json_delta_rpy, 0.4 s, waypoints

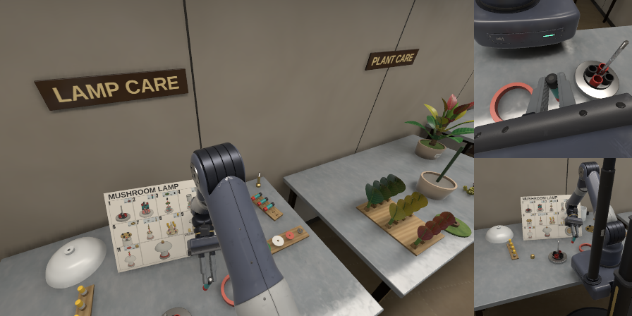R 337 65 117, -82 19 -53, 3 96 29, 17. Base. Head -25 34. Camera 22 117 776, 75 -35 -56, -42 -91 0

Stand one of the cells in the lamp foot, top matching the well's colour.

{"arm": {"position": {"x": -27.8, "y": 58.6, "z": 1.2}, "rotation": {"roll": -12.9, "pitch": 8.5, "yaw": -6.4}, "grip": 0.00}, "base": {"forward": 0.1, "left": -0.1, "turn_left": 0.0}}
